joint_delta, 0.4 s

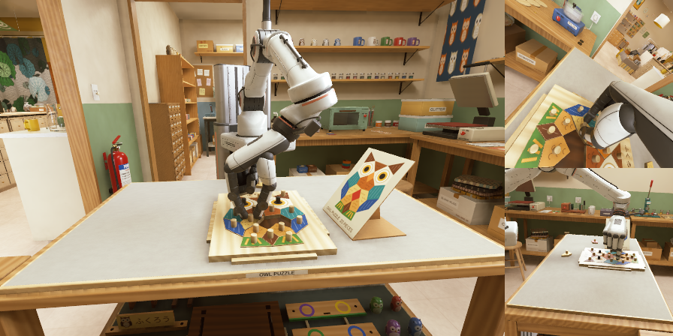R joints 18 56 64 -63 89 93, 666 -336 872, 0 0 -100, -54 -84 0, 1, tips 21 49 176, 23 79 178, 9 63 92, -14 60 82, -31 58 74. Torso joints 545. Base. Camera 1107 -564 1119, -85 45 -27, 48 88 -1

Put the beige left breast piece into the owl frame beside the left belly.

R500500500500501500505t500496500i499503500m500499500r500500500l501500500 B500500500
